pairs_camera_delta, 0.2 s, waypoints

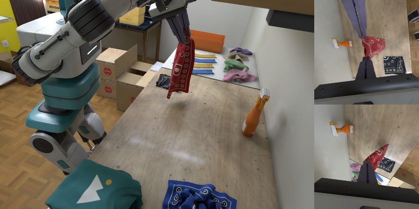R 100 -264 819, 44 57 70, -88 11 46, 3. L 133 -313 897, 28 91 31, -88 11 46, 2. Base. Camera 1466, 9 -81 -58

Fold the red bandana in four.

R: position x=+0 y=+3 z=-3 rotation rx=+4.3 ry=-2.0 rz=+0.0 grip=-2 | L: position x=+1 y=+1 z=+0 rotation rx=+4.2 ry=-1.8 rz=+0.1 grip=-2
